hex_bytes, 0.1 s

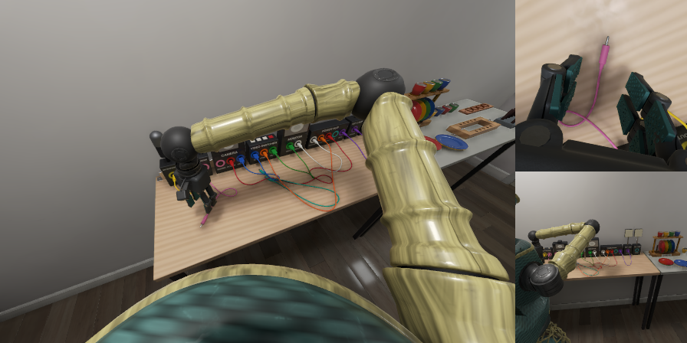R -186 481 328, -1 100 -2, -93 0 36, 56. Base. Head 5 46. Camera 1415, 0 72 70, 100 0 0

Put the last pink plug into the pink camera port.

8038008218018007E180F800800800800800
